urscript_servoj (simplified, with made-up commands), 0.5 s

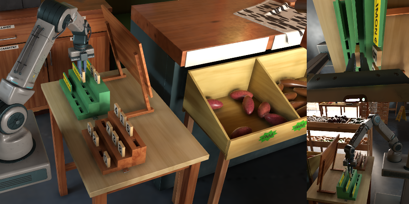R joints -26 36 28 95 -20 54 -31, 437 385 164, 0 -1 -100, 100 4 0, 11. Torso joints 581. Base. Camera 44 -1117 1103, 38 72 -58, 90 -42 7
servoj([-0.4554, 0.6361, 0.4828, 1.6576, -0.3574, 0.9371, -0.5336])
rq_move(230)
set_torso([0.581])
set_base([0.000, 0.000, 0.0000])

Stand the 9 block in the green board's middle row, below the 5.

servoj([-0.4743, 0.6953, 0.4540, 1.6831, -0.3902, 0.8558, -0.5092])
rq_move(255)
set_base([0.000, 0.000, -0.0002])
